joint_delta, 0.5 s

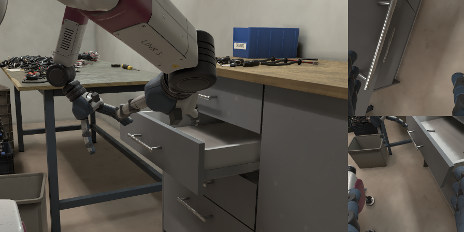R joints 152 81 26 115 -23 -41 -4, 515 -254 220, 17 85 -50, 98 -20 -1, 126, tips 0 -75 145, 23 74 147, 0 74 147, -23 74 147. L joints 136 -10 -8 129 -27 56 44, 547 182 65, 53 -29 -79, -84 -25 -47, 126, tips 0 76 145, 23 -74 147, 0 -74 147, -23 -74 147. Torso joints 93. Camera 192 -944 376, 45 87 -21, 89 -46 1

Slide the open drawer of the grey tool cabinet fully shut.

R504502499501497499503500 L520477562421573326424500
